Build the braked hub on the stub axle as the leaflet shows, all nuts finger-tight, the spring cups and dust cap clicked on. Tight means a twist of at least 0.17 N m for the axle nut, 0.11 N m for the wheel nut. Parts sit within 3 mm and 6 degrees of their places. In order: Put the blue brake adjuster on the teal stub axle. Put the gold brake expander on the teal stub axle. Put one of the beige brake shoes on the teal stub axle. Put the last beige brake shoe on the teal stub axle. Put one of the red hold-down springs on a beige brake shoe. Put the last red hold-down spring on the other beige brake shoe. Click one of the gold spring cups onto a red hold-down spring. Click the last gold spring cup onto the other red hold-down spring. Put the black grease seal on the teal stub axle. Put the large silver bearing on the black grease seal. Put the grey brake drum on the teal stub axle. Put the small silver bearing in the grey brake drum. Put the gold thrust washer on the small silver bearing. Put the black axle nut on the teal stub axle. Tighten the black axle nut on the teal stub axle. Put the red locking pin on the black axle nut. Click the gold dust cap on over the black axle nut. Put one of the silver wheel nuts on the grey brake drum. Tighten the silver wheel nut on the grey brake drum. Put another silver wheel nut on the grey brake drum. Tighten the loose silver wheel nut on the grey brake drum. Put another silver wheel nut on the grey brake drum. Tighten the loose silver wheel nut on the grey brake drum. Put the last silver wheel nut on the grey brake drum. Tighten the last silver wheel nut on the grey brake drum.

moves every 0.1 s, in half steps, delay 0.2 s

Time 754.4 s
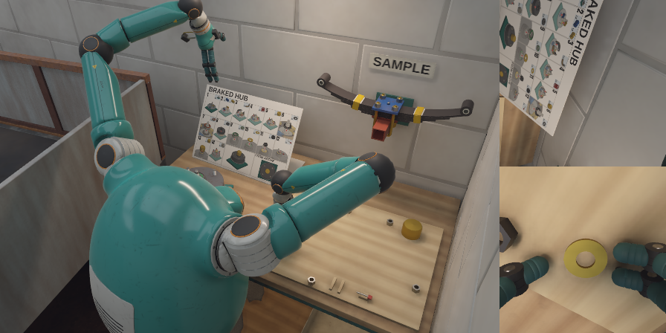C537 R522746478499600501519501402050t500464633i512531631m488531631e571648436 L475639586526587542519453586126t500586638i512415640m488414639e393608534

Rt500505503i500497499m500497499
Rt500505502i500494499m500494499
Rt500504501
R501506494498498499500t500503499
Rt500502499i500498500m500497500
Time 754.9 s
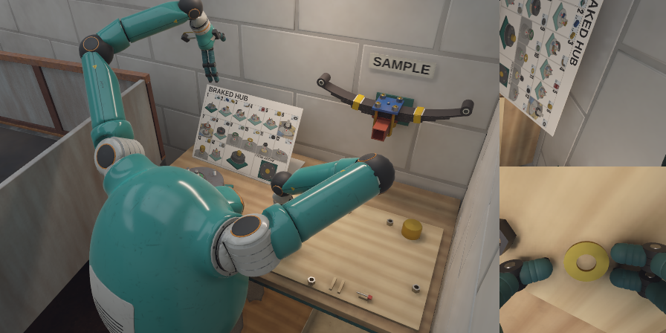C537 R522747478500600501519501402044t500467631i512529630m488529630e571649436 L475639586526587542519453586126t500586638i512415640m488414639e393608534

R502504497497500501500t500503498i500496500m500496500
hold
R501502498498500499500t500503499i500497500m500497500
Rt500503500i500497500m500498500
Rm500498500
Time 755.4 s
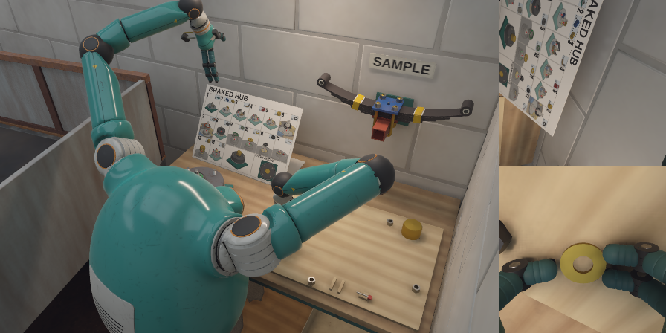C537 R522748477499600500519501402034t500471629i512523629m488523629e571649436 L475639586526587542519453586126t500586638i512415640m488414639e393608534

Rt500502500i500498500m500497500
Rt500502500i500498500
Rt500503500i500497500m500497500
hold
Rm500496500
Rt500503499i500497499
R496500502
R486494508500498500500
R471484518
